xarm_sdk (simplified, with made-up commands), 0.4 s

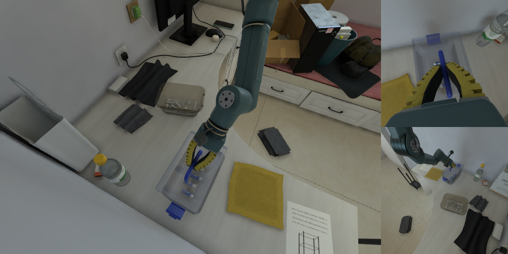R 50 230 175, 18 59 -79, 98 -3 20, 7. Base. Camera -22 400 687, 23 -48 -85, -89 -45 1
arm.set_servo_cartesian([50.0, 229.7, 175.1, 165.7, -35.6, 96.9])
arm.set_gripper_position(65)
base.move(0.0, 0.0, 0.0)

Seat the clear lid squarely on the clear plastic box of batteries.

arm.set_servo_cartesian([41.4, 232.8, 161.1, 166.1, -35.6, 96.5])
arm.set_gripper_position(12)
